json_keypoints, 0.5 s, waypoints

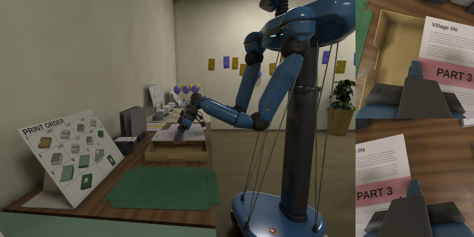R 585 -153 82, 49 -8 -87, -12 -99 2, 0. L 610 71 83, 51 -3 -86, -10 -100 -2, 0. Base. Camera 638 1112 395, -3 -98 -19, -100 4 -4
{"right": {"points": [526.2, -143.8, 186.2, 586.6, -143.3, 82.1, 584.2, -163.1, 82.5]}, "left": {"points": [549.2, 75.1, 186.4, 609.1, 61.2, 82.8, 611.1, 81.1, 83.2]}, "base": [0.0, 0.0, 0.000]}

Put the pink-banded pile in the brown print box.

{"right": {"points": [529.0, -107.0, 187.6, 590.4, -103.1, 84.1, 588.2, -123.0, 84.0]}, "left": {"points": [552.8, 105.9, 188.1, 612.6, 89.5, 84.8, 614.7, 109.4, 84.8]}, "base": [-0.2, -0.1, 0.000]}
